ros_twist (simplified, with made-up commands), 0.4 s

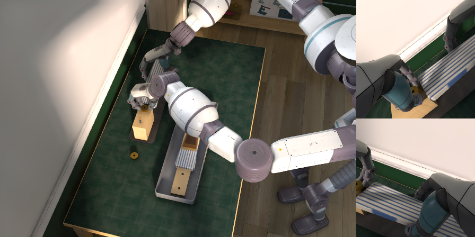R 741 -480 117, 15 28 -95, 89 -46 0, 63, tips 21 12 153, 30 96 154, 6 95 154. L 820 -319 132, -1 1 -100, -80 60 1, 22, tips 25 -38 153, 29 -79 154, 5 -82 154. Base. Camera 942 725 1503, -14 -56 -82, -96 27 -2

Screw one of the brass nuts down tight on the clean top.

right_twist: {linear: {x: 0.000, y: 0.000, z: 0.000}, angular: {x: 0.00, y: 0.00, z: 0.00}}
right_gripper: {position: 0.049}
right_thumb: {thumb_x: 0.000, thumb_y: 0.000, thumb_z: 0.000}
right_index: {index_x: 0.000, index_y: 0.000, index_z: 0.000}
right_middle: {middle_x: 0.000, middle_y: 0.000, middle_z: 0.000}
left_twist: {linear: {x: 0.002, y: -0.001, z: 0.008}, angular: {x: 0.00, y: -0.02, z: 0.22}}
left_gripper: {position: 0.030}
left_thumb: {thumb_x: -0.001, thumb_y: 0.017, thumb_z: 0.001}
left_index: {index_x: 0.001, index_y: -0.018, index_z: 0.001}
left_middle: {middle_x: 0.000, middle_y: -0.015, middle_z: 0.001}
cmd_vel: {linear: {x: 0.000, y: 0.000}, angular: {z: 0.000}}
